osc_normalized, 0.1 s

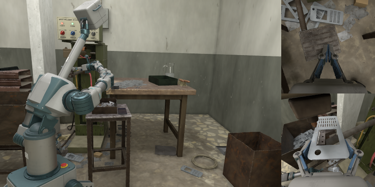R 531 397 937, -23 95 -20, 97 22 -6, 85. L 370 467 194, 50 17 -85, 42 -91 6, 0. Base. Camera -453 -1063 1106, 77 59 -22, 61 -79 3

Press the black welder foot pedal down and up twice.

[-0.001, -0.002, 0.003, 0.000, 0.000, 0.000, -0.58, 0.000, 0.001, -0.050, 0.000, 0.000, 0.000, 0.90, 0.000, 0.000, 0.000]
